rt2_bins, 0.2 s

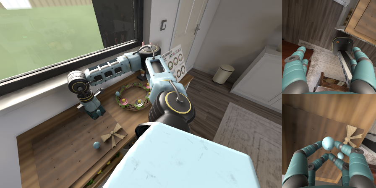R 415 -244 132, 1 1 -100, -99 10 -1, 23, tips 19 -21 130, 19 19 131, -19 4 130, -19 -7 130. L 345 306 282, 0 0 -100, 0 -100 0, 112, tips 19 66 131, 19 -66 131, -19 -66 131, -19 66 131. Base. Head -67 45. Camera 85 -74 581, 27 -65 -71, -92 -39 0

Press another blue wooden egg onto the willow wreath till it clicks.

0 122 89 127 127 128 131 235 128 128 128 128 128 128 128 128 128 128 128 128 128 128 128 128 128 128 0 128 128 128 128 128 128 128 128 128 128 128 128 128 128 128 128 128
